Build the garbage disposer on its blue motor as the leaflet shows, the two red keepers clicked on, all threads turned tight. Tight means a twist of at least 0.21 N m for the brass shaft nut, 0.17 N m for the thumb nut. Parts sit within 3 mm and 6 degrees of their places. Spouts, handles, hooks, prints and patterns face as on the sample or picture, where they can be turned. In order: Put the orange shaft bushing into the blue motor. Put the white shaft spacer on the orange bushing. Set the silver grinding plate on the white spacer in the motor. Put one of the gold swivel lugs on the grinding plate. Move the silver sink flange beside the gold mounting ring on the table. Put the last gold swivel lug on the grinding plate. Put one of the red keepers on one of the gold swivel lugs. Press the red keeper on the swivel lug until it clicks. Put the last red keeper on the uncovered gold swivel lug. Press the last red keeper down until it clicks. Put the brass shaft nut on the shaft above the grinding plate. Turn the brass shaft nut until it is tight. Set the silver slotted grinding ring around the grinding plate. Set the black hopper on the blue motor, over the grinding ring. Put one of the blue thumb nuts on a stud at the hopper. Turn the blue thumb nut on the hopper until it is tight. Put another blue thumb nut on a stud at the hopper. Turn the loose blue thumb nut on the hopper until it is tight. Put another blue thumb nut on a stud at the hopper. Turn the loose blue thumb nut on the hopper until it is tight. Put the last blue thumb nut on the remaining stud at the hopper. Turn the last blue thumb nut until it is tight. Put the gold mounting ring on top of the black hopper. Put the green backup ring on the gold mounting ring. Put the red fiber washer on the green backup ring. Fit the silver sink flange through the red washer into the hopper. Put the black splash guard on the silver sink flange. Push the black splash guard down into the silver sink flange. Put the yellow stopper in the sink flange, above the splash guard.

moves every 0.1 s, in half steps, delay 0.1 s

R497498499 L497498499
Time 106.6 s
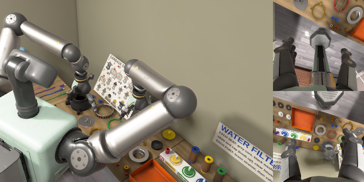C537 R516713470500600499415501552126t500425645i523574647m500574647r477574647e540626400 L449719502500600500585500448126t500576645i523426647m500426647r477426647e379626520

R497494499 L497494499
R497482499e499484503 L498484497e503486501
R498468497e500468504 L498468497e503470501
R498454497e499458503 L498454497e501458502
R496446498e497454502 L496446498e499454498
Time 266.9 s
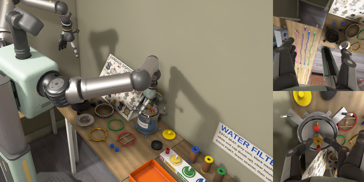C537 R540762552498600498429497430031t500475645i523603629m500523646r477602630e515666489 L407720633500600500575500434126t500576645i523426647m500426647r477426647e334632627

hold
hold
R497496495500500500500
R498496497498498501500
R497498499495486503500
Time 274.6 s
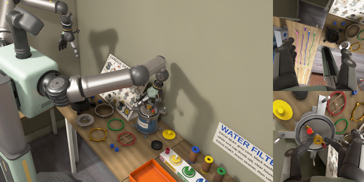C537 R540762553480598497403480485032t500474644i523592637m500524647r477590638e514667496 L407720633500600500575500434126t500576645i523426647m500426647r477426647e334632627

Ri500507495r500508494
R497498499500492500500i500504496r500505496
R497498499498478501500t500500501i500503498r500504497
R497496499498466501500
R497496499500464500500r500503498
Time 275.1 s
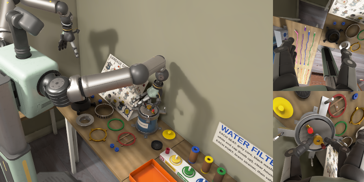C537 R540762553480598494406479474032t500474645i523602630m500524647r477601630e514667498 L407720633500600500575500434126t500576645i523426647m500426647r477426647e334632627

R497498499502464499500r500501499
R497498499502462499500
R497498499500462500500
R497498499500464500500
R496500500500464500500
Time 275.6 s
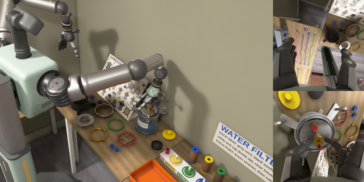C537 R540761553483598488420479443032t500474645i523603629m500524647r477602629e512665503 L407720633500600500575500434126t500576645i523426647m500426647r477426647e334632627

R496500498499462498500
R496498498499462498500
R496496498502464499500
R496498498502472499500
R499498498500486500500
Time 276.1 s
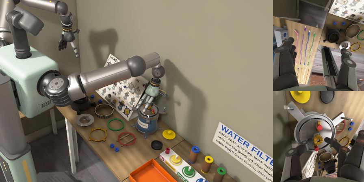C537 R540761553488598483444479420032t500474645i523603629m500524647r477602629e510663507 L407720634500600500575500434126t500576645i523426647m500426647r477426647e334632627

hold
hold
R496500498
hold
hold
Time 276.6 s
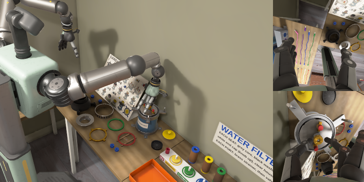C537 R540761553488598482447479418032t500474645i523603629m500524647r477602629e510662507 L407720634500600500575500434126t500576645i523426647m500426647r477426647e334632627

Rt500504500m500497500
Rt500506500m500495500
hold
Rt500501500m500495500
Rt500502499m500498500
Rt500510496i500498502m500487495r500498502
Rt500519492i500494505m500476489r500495504
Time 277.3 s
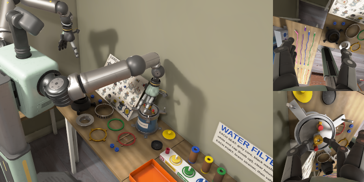C537 R540761553488598482446479418025t500477646i523603629m500520647r477602629e510662507 L407720634500600500575500434126t500576645i523426647m500426647r477426647e334632627

Rt500524490m500469484r500494505
Ri500494505m500469484r500494505
Rt500523490i500494505m500468484r500494505
Ri500494505r500493505
Ri500493505r500493504
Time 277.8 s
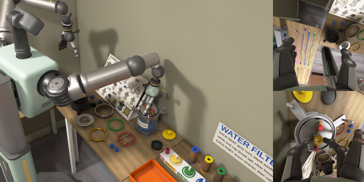C537 R540762553488598483447479418020t500480644i523596635m500518646r477596635e510662507 L407720634500600500575500434126t500576645i523426647m500426647r477426647e334632627

R498496497500508500500r500493504
R498496497500520500500r500493504
R498496497500530500500i500498501m500469484r500493504
R498496497500532500500i500498501r500494504
R500496496498528501500t500522491i500497502r500494503
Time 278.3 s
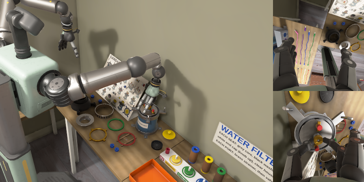C537 R540762553486598484437479425021t500480644i523589640m500518646r477585641e511663506 L407720634500600500575500434126t500576645i523426647m500426647r477426647e334632627

R501496494497520499500i500496502r500494503
R501496494499514498500
R500496493500512500500t500520491i500499501m500471485
R502496492500512500500t500519492i500498501m500472486
R502496492500512500500
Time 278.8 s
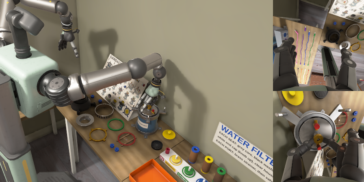C537 R540762554484598487425479438019t500481644i523585642m500517646r477578645e511665504 L407720634500600500575500434126t500576645i523426647m500426647r477426647e334632627

R501496490498516501500t500518492i500501499m500473487
R501496490497526499500i500500499m500474487
R502496489497528499500t500518493i500499500
R502496489500520500500i500497501m500475488
R502496489500514500500t500517493i500495502
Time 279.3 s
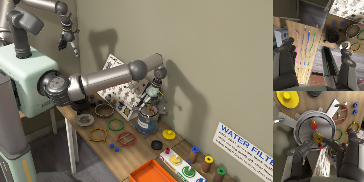C537 R540762554482598490416479451018t500481644i523583643m500517646r477578645e512666503 L407720634500600500575500434126t500576645i523426647m500426647r477426647e334632627

R501496487499512498500e499498506
R503496486497514499500m500476489
R503496486497514499500m500477489
R503496486497510499500
hold
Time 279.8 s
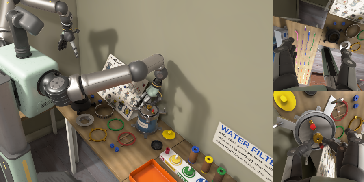C537 R539762555481598492411479460018t500481644i523578645m500517646r477578645e513666501 L407720634500600500575500434126t500576645i523426647m500426647r477426647e334632627

R503496486500504500500
hold
hold
R500498496500500500500
hold
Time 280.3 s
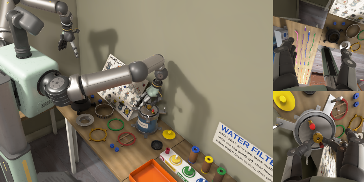C537 R539762555480598493410479461018t500481644i523578645m500517646r477578645e513666501 L407720634500600500575500434126t500576645i523426647m500426647r477426647e334632627

hold
R501498490
Rt500514494m500480491
Rt500506498m500491497
Rt500499500m500501500
hold
Rt500499500m500501500
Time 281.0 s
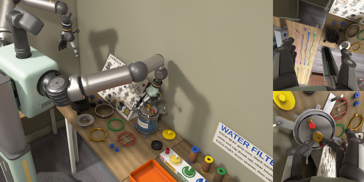C537 R539762555480598493410479461017t500481644i523578645m500516646r477578645e513666501 L407720634500600500575500434126t500576645i523426647m500426647r477426647e334632627

hold
Rt500499500m500501500
Rt500496500i500505498m500504500r500505498
Rt500494500i500514492m500506500r500514493
Rt500494500i500517491m500507500r500519489
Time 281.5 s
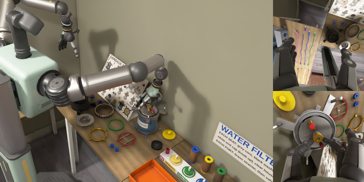C537 R540762554480598493410479461025t500477645i523580644m500520646r477580644e513666501 L407720634500600500575500434126t500576645i523426647m500426647r477426647e334632627

Ri500516490m500504500r500517489
Rt500499500i500512491r500511491
Ri500505495r500505496
Ri500504496r500504496
hold
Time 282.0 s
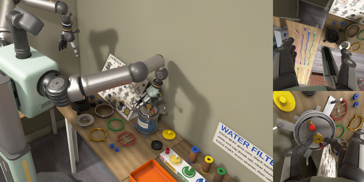C537 R540762554480598493410479461034t500473645i523597634m500525646r477598634e513666501 L407720633500600500575500434126t500576645i523426647m500426647r477426647e334632627

Ri500504497r500504496
R498498494497490499500r500502498
R501498490497476499500r500505496
R502498492499466498500i500504496
R500498496501462497500
R497498499502460499500i500504497
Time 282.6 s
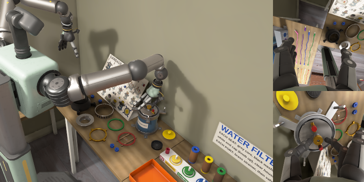C537 R540762553482598489417479448033t500473645i523600632m500525646r477599632e512665504 L407720633500600500575500434126t500576645i523426647m500426647r477426647e334632627

R496498498500462500500i500502498r500502498
R497498499500474500500i500504496
R497498499i500502498
Rr500502498
hold
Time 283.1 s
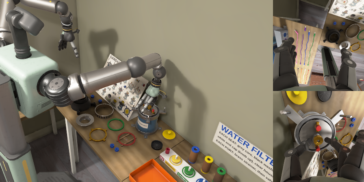C537 R540762553486598485434479428033t500473645i523602629m500525646r477601631e511663506 L407720634500600500575500434126t500576645i523426647m500426647r477426647e334632627

Rr500502498
Rt500503500m500497500
Rt500504500m500494500
Rm500495501
Rt500504501
Rt500504500m500501500
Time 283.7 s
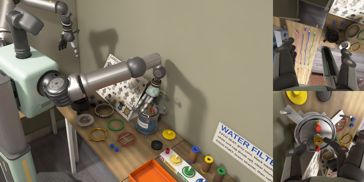C537 R540762553486598485434479428026t500477645i523603629m500521647r477600632e511663506 L407720633500600500575500434126t500576645i523426647m500426647r477426647e334632627

Rt500505499i500498502m500491497r500502498
Rt500513495i500494505m500479491r500499501
Rt500519492m500470486r500496504
Ri500494505r500494505
Rt500520492i500494505m500469485r500493505
Rt500520491i500494505m500468484r500493505
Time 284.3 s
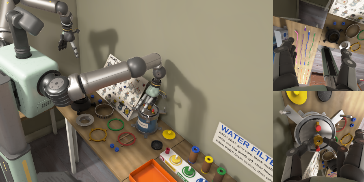C537 R540762553486598485434479428022t500479644i523597634m500518646r477595636e511663506 L407720633500600500575500434126t500576645i523426647m500426647r477426647e334632627

Ri500493505
R499498498500508500500i500494504r500495503
R498498497500520500500r500496503
R498496497500526500500i500496502r500496502
R500496496498528501500i500496502
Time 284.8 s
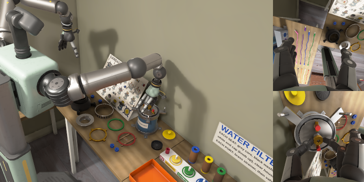C537 R540762553484598487426479436021t500479644i523588640m500518646r477587641e511664505 L407720634500600500575500434126t500576645i523426647m500426647r477426647e334632627

R500498496498524501500i500496502m500469484r500499500
R501498494499516498500i500495502r500497501
R500496493499512498500i500495502r500496502
R500496493500512500500i500495502r500495502
R500496493498510501500i500496502r500495502
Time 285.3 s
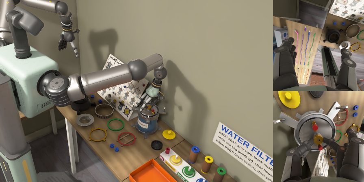C537 R540762554482598489418479447020t500480644i523580644m500517646r477582643e512666503 L407720634500600500575500434126t500576645i523426647m500426647r477426647e334632627

R500496493498510501500
R500496493500516500500
R500496493500524500500
R500496493500520500500
hold
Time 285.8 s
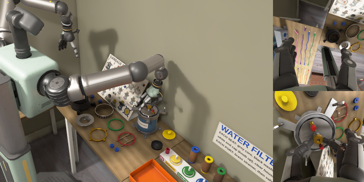C537 R540762554481598492412479458020t500480644i523578645m500517646r477578645e513666501 L407720634500600500575500434126t500576645i523426647m500426647r477426647e334632627

R498496494497504499500
hold
hold
R498498494500506500500
R498496494500514500500
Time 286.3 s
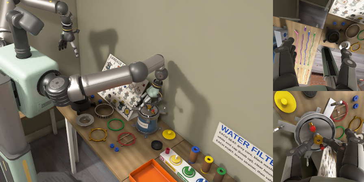C537 R540762553481598492410479461020t500480644i523578645m500517646r477578645e513667501 L407720634500600500575500434126t500576645i523426647m500426647r477426647e334632627

R498496494500518500500
R498498494498518501500
R498498494498514501500
hold
R498496497
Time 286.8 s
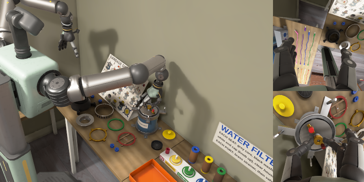C537 R540762553480598494406479473020t500480643i523578645m500518646r477578645e514668499 L407720633500600500575500434126t500576645i523426647m500426647r477426647e334632627

hold
hold
R498498497501504502500
R498498497501510502500
R498496497500514500500
R498496497498514501500
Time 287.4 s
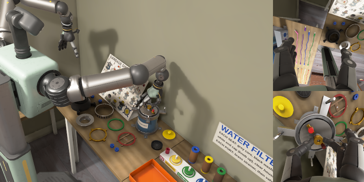C537 R540762553480598496405479477020t500480643i523578645m500518646r477578645e514668498 L407720633500600500575500434126t500576645i523426647m500426647r477426647e334632627

R498496497498510501500
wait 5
R496496498
hold
hold
Rt500512496m500478491
Rt500503499m500495498
Rt500499500m500501500
hold
Rt500499500
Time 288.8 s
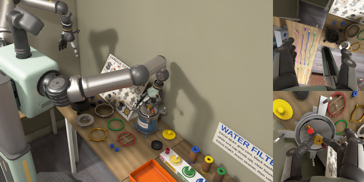C537 R540762553479598496404479482023t500479644i523578645m500519646r477578645e514668497 L407720633500600500575500434126t500576645i523426647m500426647r477426647e334632627

Rm500500499
Rt500498500m500502500
Rm500502500
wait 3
Ri500511494m500502500r500511494
Ri500514492r500517491
Rt500499501i500516490m500502500r500516490
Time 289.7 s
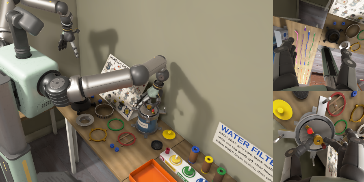C537 R540762553479598496404479483029t500476644i523582643m500522646r477583642e514668497 L407720633500600500575500434126t500576645i523426647m500426647r477426647e334632627

Ri500513491r500513490
Ri500510493r500505495
Rt500499500r500509492
Ri500505496
Ri500504497
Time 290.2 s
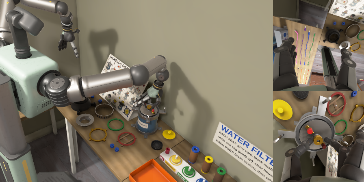C537 R540762553479598496404479483032t500475645i523599632m500524646r477597634e514668497 L407720633500600500575500434126t500576645i523426647m500426647r477426647e334632627

Rr500504496
Rr500504496
hold
Rr500504496
R497488499
R497474499e494480506
R489468502502500499500e493468504
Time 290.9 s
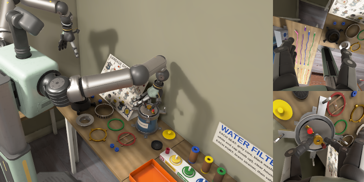C537 R540761553479598496404479483032t500474645i523603629m500524646r477599632e514668497 L407720633500600500575500434126t500576645i523426647m500426647r477426647e334632627

R477470508501502497500e494472502
R456474521500504496500
R435476532501506494500r500504496
R417478541503506493500
R408482545500508493500e493484512
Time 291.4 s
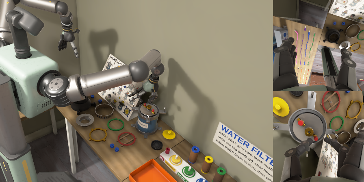C537 R532754557482598497403482485032t500474645i523603629m500524646r477599633e513661495 L407720633500600500575500434126t500576645i523426647m500426647r477426647e334632627

R404490547500508493500e489478526
R404498547500508493500r500504496e488486534
R404512543500508493500e491498534
R404526536500508493500e493510540
R407540529503506493500e494518542
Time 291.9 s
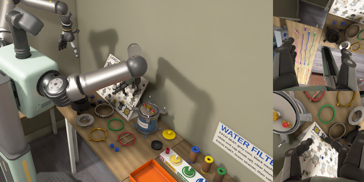C537 R507753570490599499401490492032t500474645i523603629m500524646r477598633e511658500 L407720634500600500575500434126t500576645i523426647m500426647r477426647e334632627

R413548523503506493500r500504496
R413552520500508493500
R413554523500508493500
R415556526500508493500
R419560526501506494500r500504496
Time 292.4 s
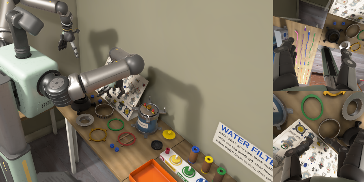C537 R484766577497600500400497499032t500474645i523603629m500524646r477598633e508664513 L407720633500600500575500434126t500576645i523426647m500426647r477426647e334632627

R433568522501504497500
R455574515
R474566507r500506494
R491546501
R499524498502500499500
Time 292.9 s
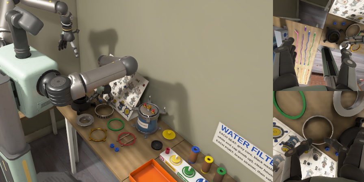C537 R468785583500600500400500502032t500474645i523603629m500524646r477598633e502678528 L407720634500600500575500434126t500576645i523426647m500426647r477426647e334632627

Rr500504496
hold
R499498498
hold
hold
Rr500504496
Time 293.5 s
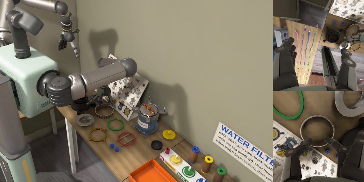C537 R468787583500600500400500502032t500474645i523603629m500524646r477598633e502678528 L407720634500600500575500434126t500576645i523426647m500426647r477426647e334632627

hold
hold
R502498496
Rr500504496
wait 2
Rt500498501m500502501r500502498
Rt500484503m500517503r500503497
Rt500456500m500543500r500504496
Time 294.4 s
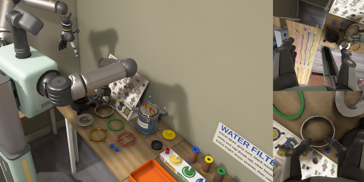C537 R469787583500600500400500502034t500473645i523603629m500525647r477597634e502678528 L407720634500600500575500434126t500576645i523426647m500426647r477426647e334632627

Rt500437489m500565488r500505495
Rt500442482m500559481r500507494
Rt500459480m500538482
Rt500476484m500519487r500507493
Rt500487490
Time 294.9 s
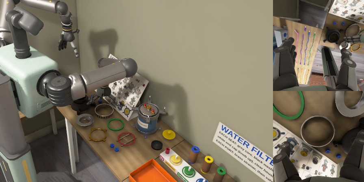C537 R469787583500600500400500502126t500407633i523603629m500596633r477602630e502678528 L407720634500600500575500434126t500576645i523426647m500426647r477426647e334632627

Rt500494495
hold
Rt500497497
R500504496t500503502i500496502m500496502r500498500
R500516496t500507506i500492504m500492504r500494502
